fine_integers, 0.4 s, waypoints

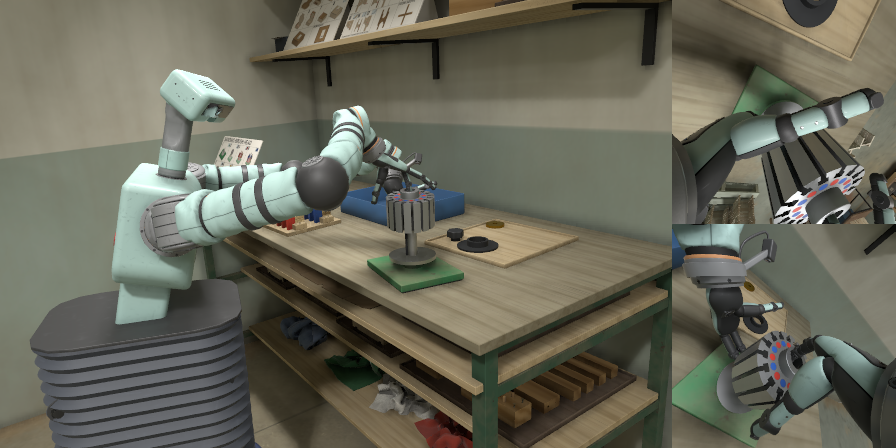R 598 -134 1013, 0 0 -100, 100 -4 0, 81, tips 10 -14 102, 15 70 107, 4 128 85. L 638 -102 968, -12 -99 -9, -1 -9 100, 60, tips 96 8 50, 17 -65 105, 4 -65 108. Base. Camera 195 -1247 1286, 22 94 -27, 97 -24 -8
59840,-13395,101323,22595,21799,49,8060,977,-1353,10159,1506,6985,10689,370,12840,8550,63767,-10188,96754,16576,-1024,-918,5993,9596,752,4962,1696,-6489,10529,412,-6513,10758,0,0,0

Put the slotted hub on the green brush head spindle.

59746,-12679,101015,22513,21869,22,8060,977,-1374,10150,1657,7064,10683,372,12870,8511,63701,-10099,96717,16557,-1030,-918,4469,9576,712,4947,1683,-5491,10376,496,-5519,10517,10,-7,0
